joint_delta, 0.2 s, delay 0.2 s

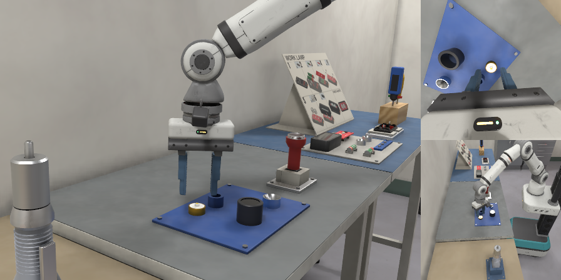R joints -44 40 86 0 54 82, 498 422 855, 0 0 -100, 62 79 1, 44. Torso joints 410. Camera -62 930 1121, 71 -67 -23, -68 -73 4

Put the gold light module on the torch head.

R501501503502493502500
